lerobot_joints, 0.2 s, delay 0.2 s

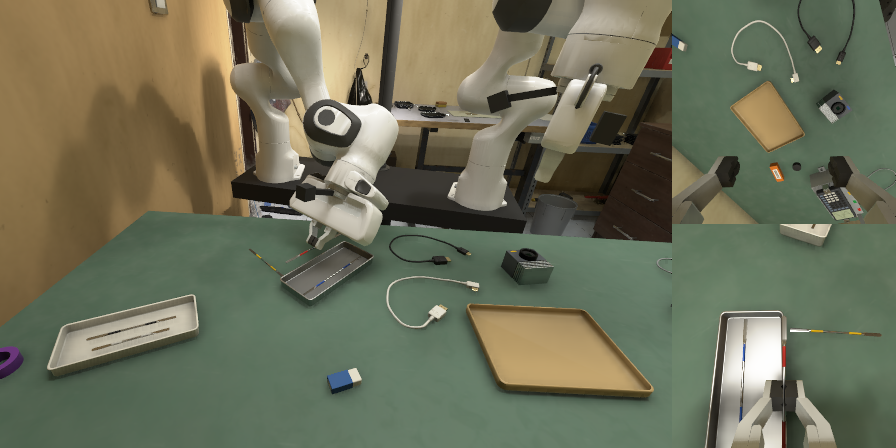R joints 22 34 16 108 -75 47 -59, 629 -25 57, 57 -33 -75, -49 -87 1, 2. L joints 12 5 -10 116 10 57 66, 639 319 253, 5 -12 -99, -93 36 -9, 80. Camera 1141 134 396, -85 -20 -49, -25 97 3
{"right_j1.pos": 22.4, "right_j2.pos": 34.5, "right_j3.pos": 15.6, "right_j4.pos": 107.7, "right_j5.pos": -74.8, "right_j6.pos": 47.2, "right_j7.pos": -58.5, "right_grip.pos": 2, "left_j1.pos": 12.1, "left_j2.pos": 5.2, "left_j3.pos": -10.1, "left_j4.pos": 115.7, "left_j5.pos": 9.5, "left_j6.pos": 56.6, "left_j7.pos": 65.8, "left_grip.pos": 100}

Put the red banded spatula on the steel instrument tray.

{"right_j1.pos": 23.4, "right_j2.pos": 38.1, "right_j3.pos": 15.8, "right_j4.pos": 102.4, "right_j5.pos": -74.6, "right_j6.pos": 47.6, "right_j7.pos": -60.2, "right_grip.pos": 0, "left_j1.pos": 12.1, "left_j2.pos": 5.2, "left_j3.pos": -10.1, "left_j4.pos": 115.7, "left_j5.pos": 9.5, "left_j6.pos": 56.6, "left_j7.pos": 65.7, "left_grip.pos": 100}
